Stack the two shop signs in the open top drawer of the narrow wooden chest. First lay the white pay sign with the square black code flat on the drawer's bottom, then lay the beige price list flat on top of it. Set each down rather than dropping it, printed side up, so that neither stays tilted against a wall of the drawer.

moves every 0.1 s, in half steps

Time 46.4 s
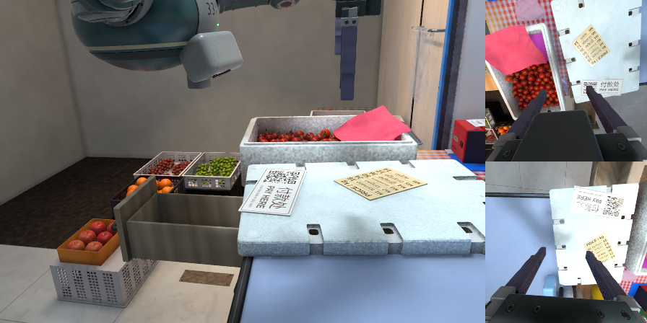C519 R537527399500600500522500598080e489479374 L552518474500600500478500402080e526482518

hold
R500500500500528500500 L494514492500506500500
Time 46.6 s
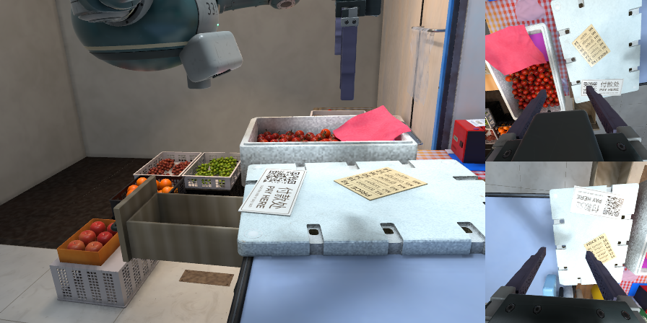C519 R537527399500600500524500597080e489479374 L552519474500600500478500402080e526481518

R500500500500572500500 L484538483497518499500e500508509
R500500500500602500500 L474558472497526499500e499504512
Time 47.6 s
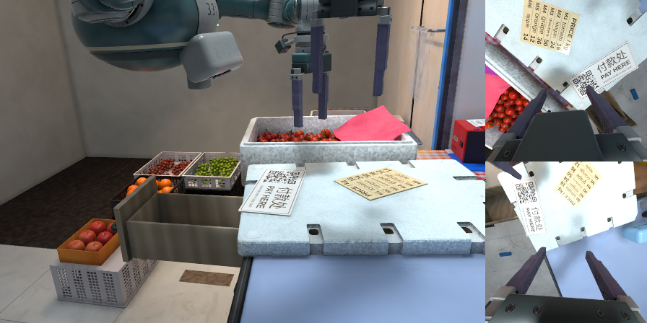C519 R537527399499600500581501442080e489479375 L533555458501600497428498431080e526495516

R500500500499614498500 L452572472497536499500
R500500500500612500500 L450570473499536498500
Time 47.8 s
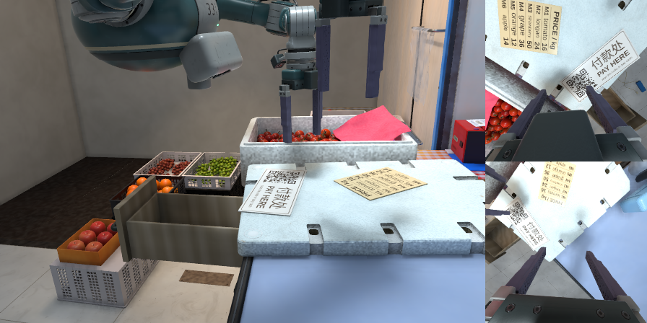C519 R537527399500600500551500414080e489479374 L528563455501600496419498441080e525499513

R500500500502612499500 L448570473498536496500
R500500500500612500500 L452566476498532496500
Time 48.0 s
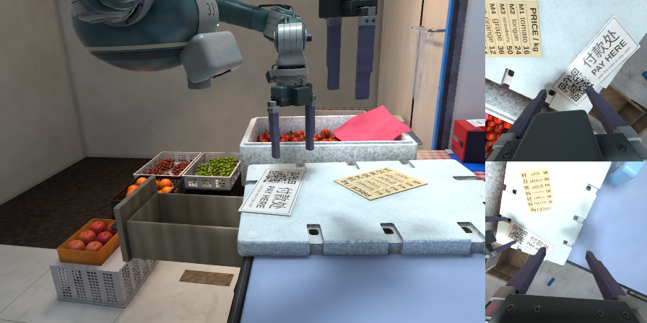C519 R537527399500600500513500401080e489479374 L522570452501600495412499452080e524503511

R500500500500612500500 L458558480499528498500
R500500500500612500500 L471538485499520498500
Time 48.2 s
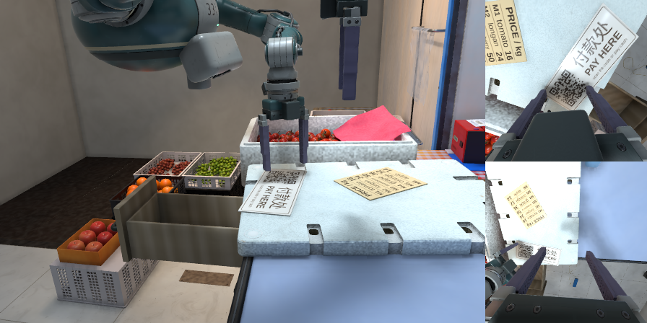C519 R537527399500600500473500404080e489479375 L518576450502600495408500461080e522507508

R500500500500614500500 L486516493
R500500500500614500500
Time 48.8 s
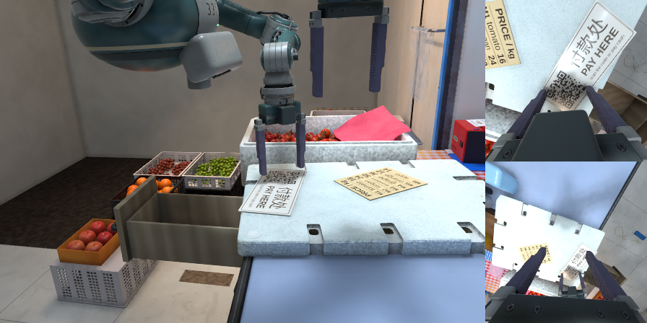C519 R537527399500600500400500491080e489479374 L517577450502600495407500463080e522508507

R500500500500542500500
hold
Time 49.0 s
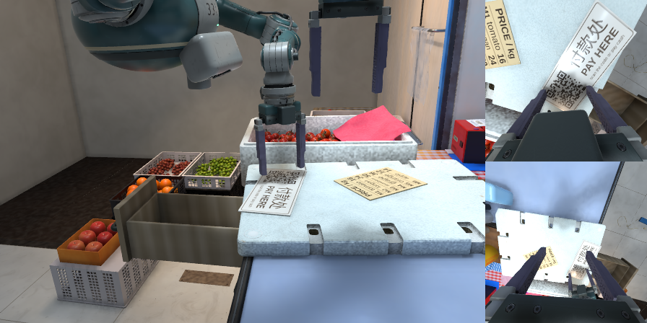C519 R537527399500600500400500501080e489479374 L517577450502600495407500463080e522508507

hold
R498502501501500502500 L500502500
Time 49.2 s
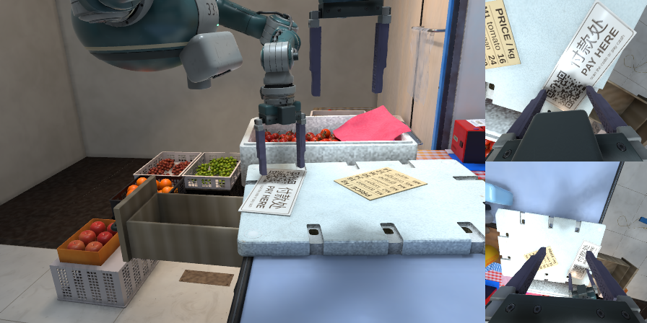C519 R537527399500600500400500501080e489479374 L517577450502600495407500463080e522508507

R491510504509506505500 L502510499
R484522508519512509500 L503520497
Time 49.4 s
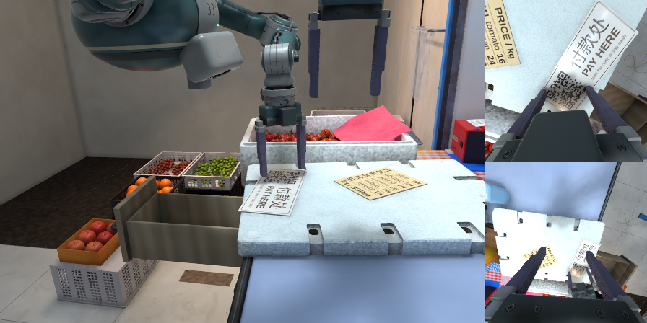C519 R536529400498600505400498504080e489480374 L518579450502600495407500463080e521508507

R476528511526514512500 L501524497
R474532514529518515500 L499524498
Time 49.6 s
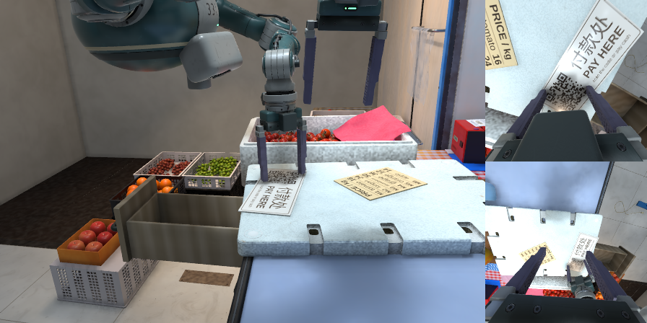C519 R533532401493599515401492509080e487482372 L518581449502600495407500463080e521510506

R472532515531518514500 L500520500
R474532514531520514500 L500518500
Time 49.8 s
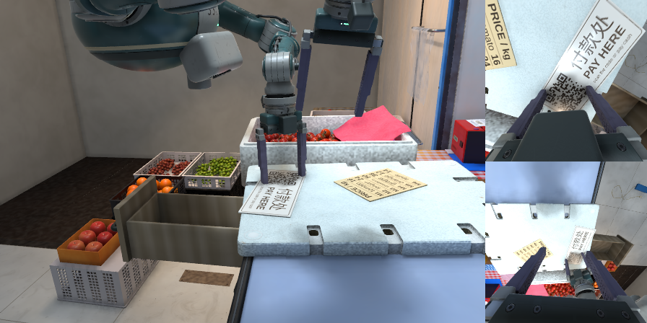C519 R530535403489596526402485515080e485486370 L518582449502600495407500463080e520510506

R473530513531520514500 L497516503500506500500
R474528514531520514494 L493512510500512500500
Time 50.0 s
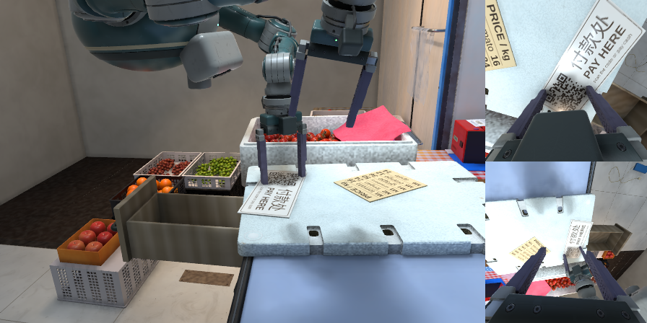C519 R528538404487592538405478520080e483489368 L518582449502600495406500465080e520511506

R472528515531518514500 L489512518499522498500
R471530518532518516489 L488512526497530499500
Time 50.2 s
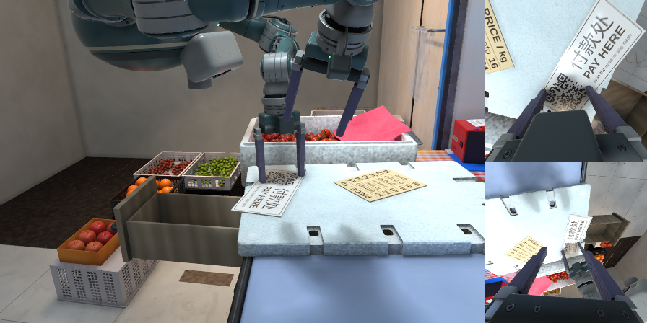C519 R525542406485586549407470523072e480492367 L517582451502600494404500473080e521510508

R471528518531520514500 L487512530500532500500
R472528515531522514496 L488512532500532500500
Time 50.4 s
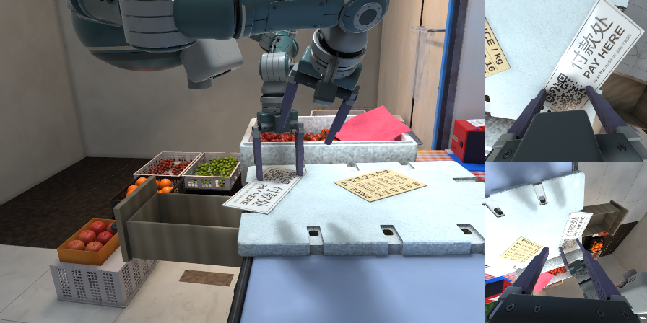C519 R522544408484579559411462526065e477495365 L516582453502600493401500484080e521510511

R470528516531520514500 L488512532500532500500
R470528516529520515496 L491512533500530500500
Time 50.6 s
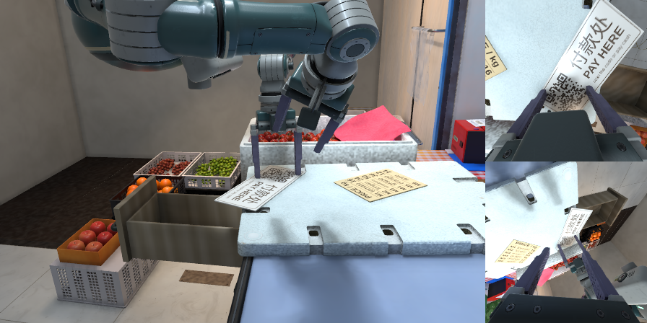C519 R519547409485571569415455528061e474498364 L515582456501600491400500495080e521509514

R470526516529520515500 L494514534502530499500
R469526514529522515495 L494512534502530499500
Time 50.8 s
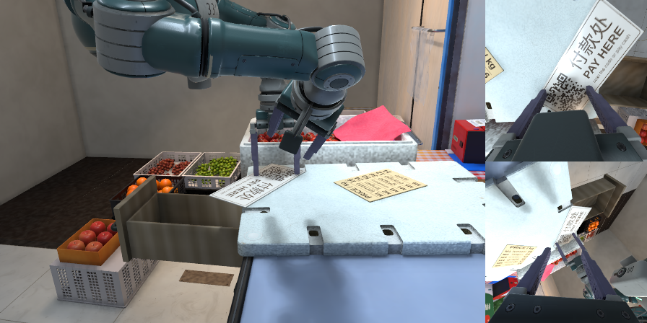C519 R516550411487562577421447529057e470501363 L514582458500600491400500505080e521508516

R467526515530522517500 L494512529503526501500
R468524517530522517495 L496512524502520499500
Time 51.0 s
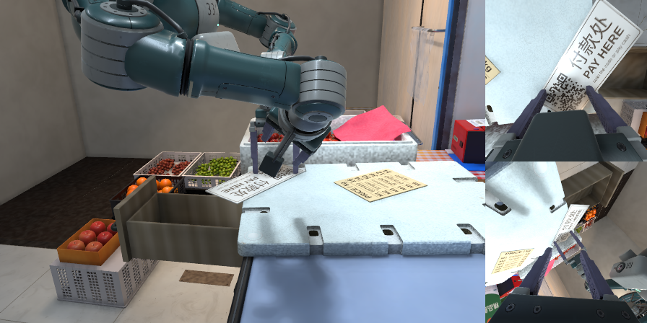C519 R513553412490553584427439529052e466504362 L514582460499600491401500513080e522508518

R468522517529522515500
R467524515527522516496
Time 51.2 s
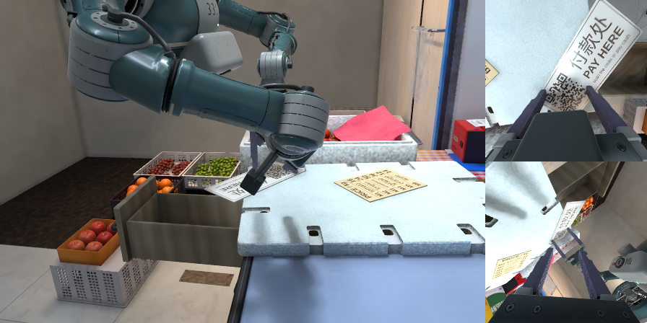C519 R509555414494543590433432528047e463507362 L514582461499600491401500516080e522507519

R466524516527522516500
R466522516527522516495
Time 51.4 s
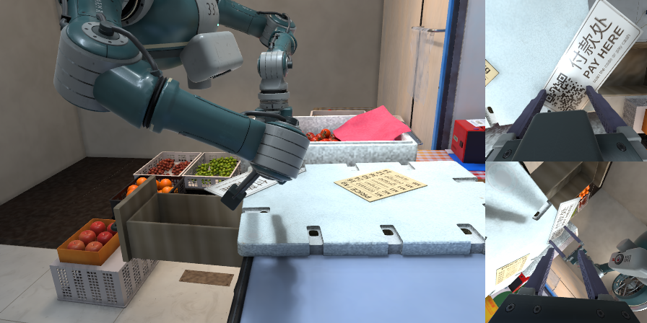C519 R506558415499534594439425527043e459509361 L514582461499600491401500516080e522507519

R466520516527524516500
R466520516525524517496
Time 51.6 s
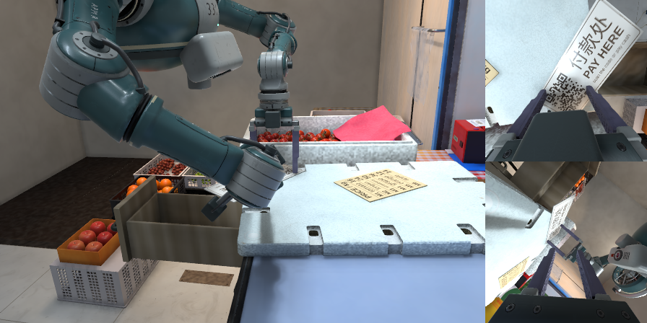C519 R502560417506525597446419524038e455511362 L514582461499600491401500516080e522507519

R466520518525524517500
R466520518525524517495
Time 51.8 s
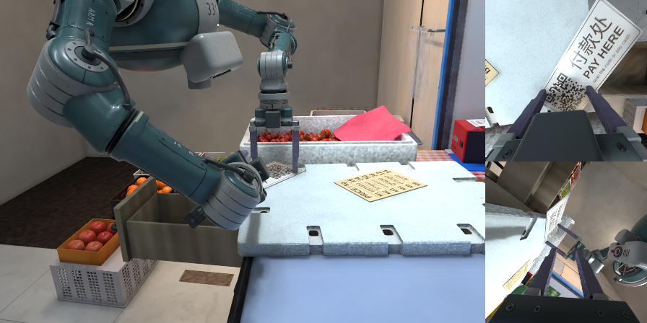C519 R499562418514516598454414521034e451513362 L514582461499600491401500516080e522507519

R466522518524526518500
R466522518522528519496
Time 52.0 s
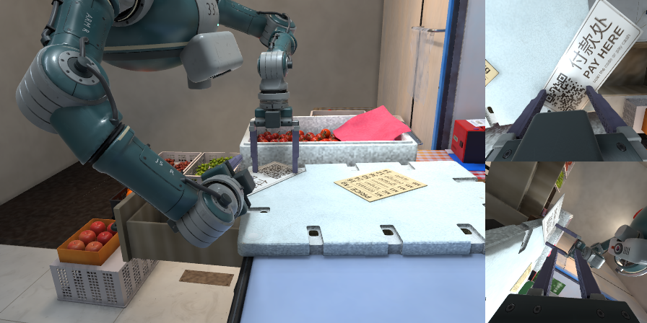C519 R496564420522509597461409518029e448515363 L514582461499600491401500516080e522507519

R466522518521528517500
R465524520519528518497
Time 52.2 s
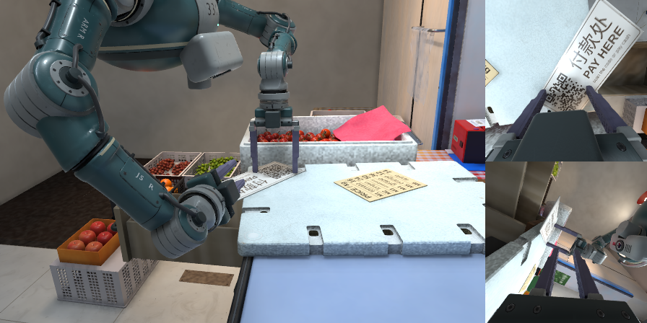C519 R492566422532504595469406514026e444517364 L514582461499600491401500516080e522507519

R465528520519530518500 L499512507
R465528520517530518500
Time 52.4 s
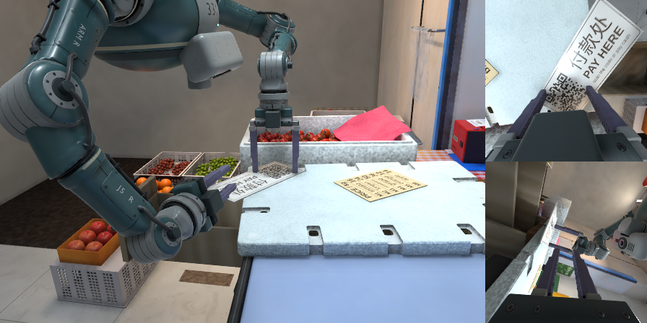C519 R489569424542500591477403511026e440519365 L514582461499600491401500516080e522507519

R466530522516530519500
R468532521514530520500
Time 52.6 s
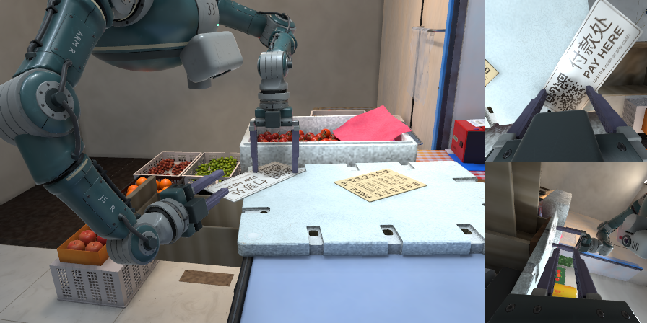C519 R485572426552499585485401508026e436521367 L514582461499600491401500516080e522507519

R468534521513532518500
R470534521510532517500
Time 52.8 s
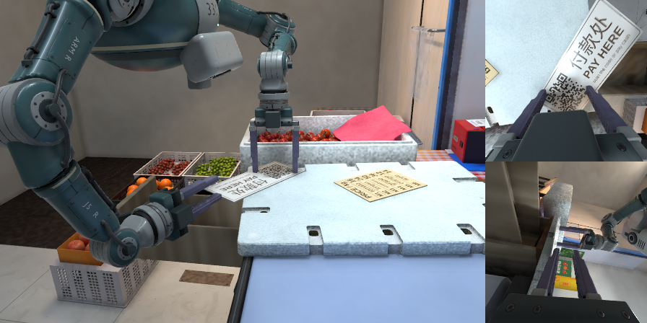C519 R482576428562499578492400505026e432523370 L514582461499600491401500516080e522507519

R473534519510530517500
R478530515509524514500
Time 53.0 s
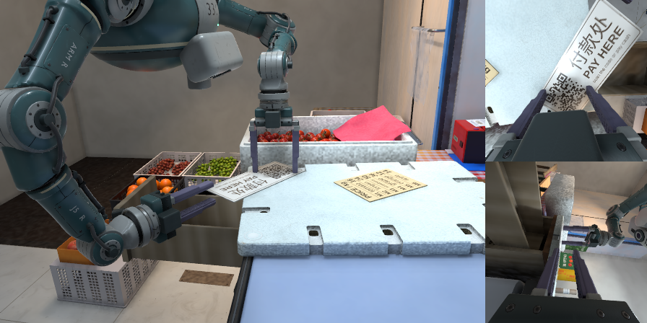C519 R479580429570500571498400502026e428526374 L514582461499600491401500516080e522507519

R487518510504514509500
R495506504502506504500
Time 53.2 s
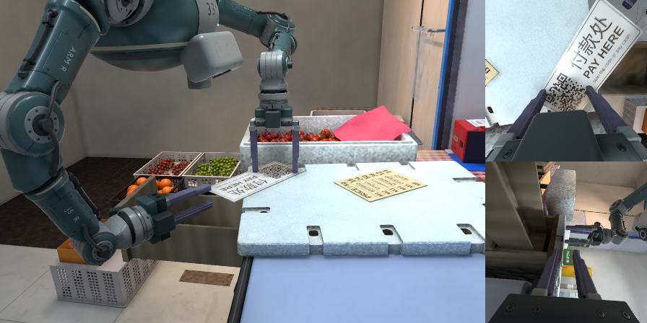C519 R478581430573501568501400501026e426527376 L514582461499600491401500516080e522507519

hold
hold
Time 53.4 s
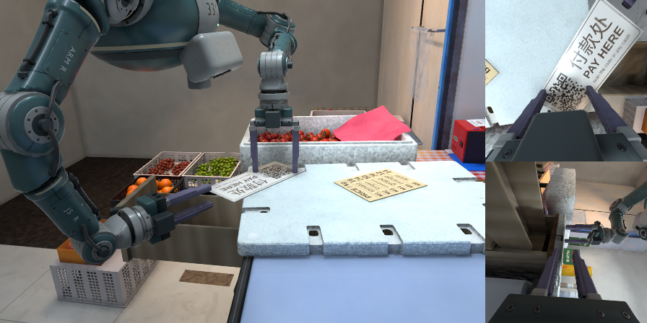C519 R479581430573501568501400500026e426527376 L514582461499600491401500516080e522507519

R507500510500500500500 L501500506
R517500518500502500500 L504486505500500500500
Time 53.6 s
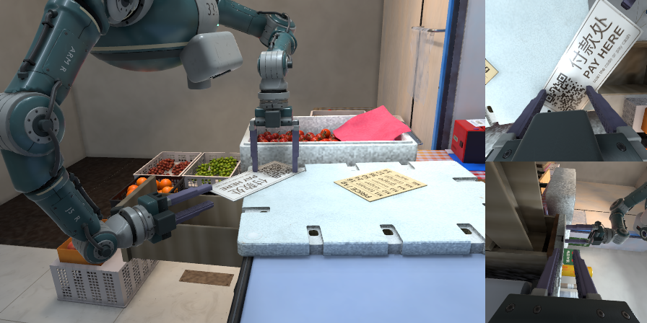C519 R479581431573501568501400500026e426527377 L514582462499600492401500516080e522507520

R528500527 L521474493496494500500
R530500528500502500497 L542466481489488501497
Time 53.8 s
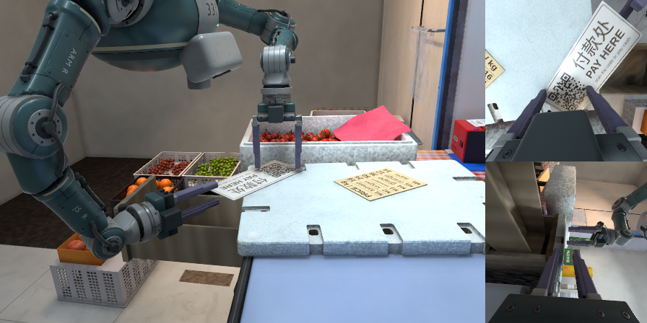C519 R483581434574501567501400500026e426528377 L517579461499599489401500513080e522506520

R533502529 L568470471484480499500
R530502528500500500496 L584480463479476498490
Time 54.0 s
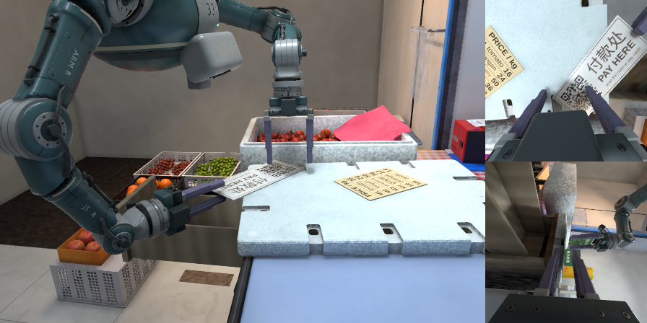C519 R486581437574501567501400500022e427530379 L525576457500599483400501506073e522504521

R526502523 L593490459477474498500
R519502518498500501478 L594494461476472496493
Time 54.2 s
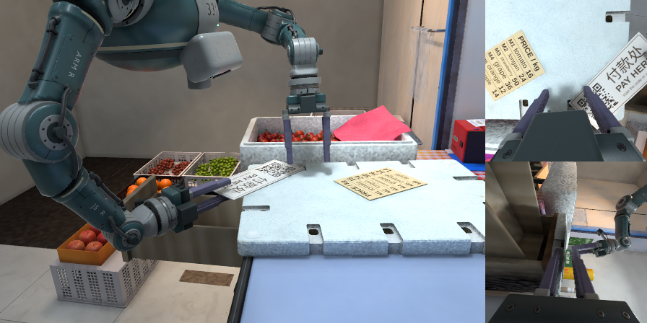C519 R488581440574501567501400500018e428531380 L535575453503597475400502496066e522504521

R510502511 L593498463476472496500e500502491
R506502504500500500500 L593498463476472496494
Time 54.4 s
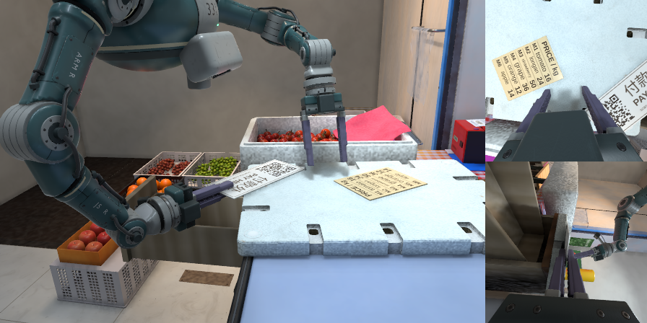C519 R489581441574501567501400501003e428531380 L544575450507594467401502485059e522505520

L592498466476472496500
L590498467478472495495
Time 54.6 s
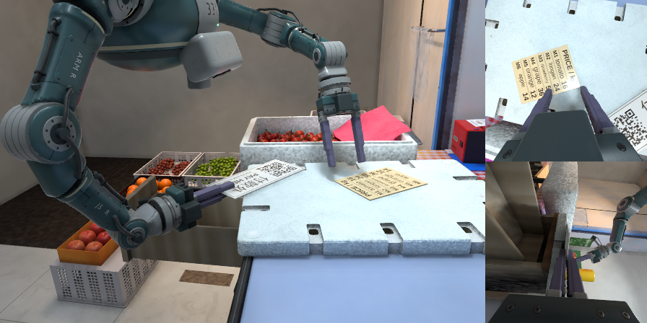C519 R490582441574501567501400500002e429532381 L554574446512591461403502475053e522506518

L589498468477472493500
R500500500 L585498469477472493500
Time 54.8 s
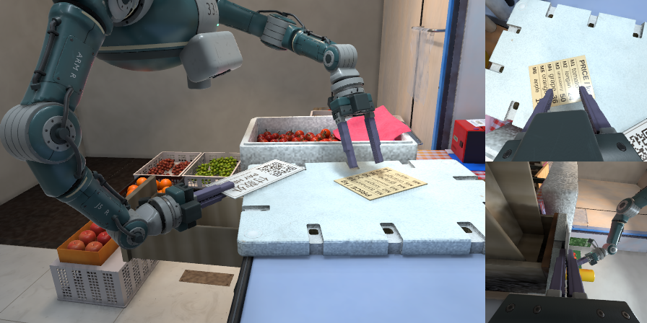C519 R490582441574501567501400500002e429532381 L563574443518587455406501465052e522507515

L576498474480474494500
L561496479485478496500
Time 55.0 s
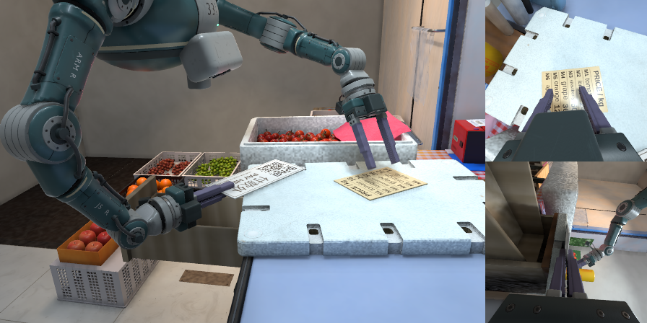C519 R490582441574501567501400500002e429532381 L571574441523584451410500457052e522509511

L536498488489486496500
hold
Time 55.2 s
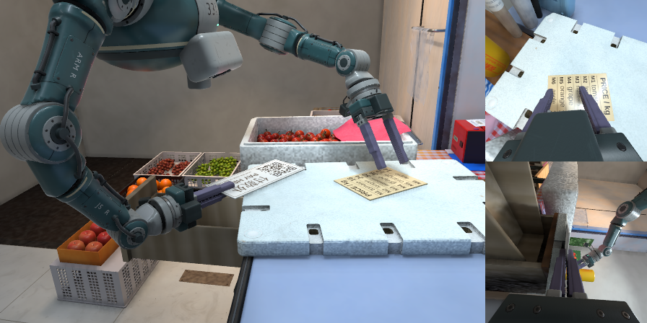C519 R490582441574501567501400500002e429532381 L574574440526582449411500454052e521509509

hold
hold
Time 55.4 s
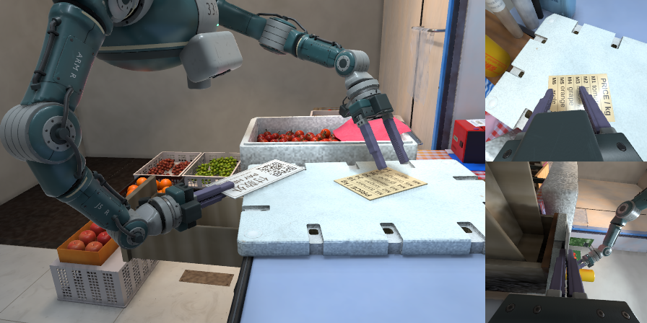C519 R490582441574501567501400500002e429532381 L574574440527582449411500453052e521509509

R494486496497500503500
R484470494495502504500
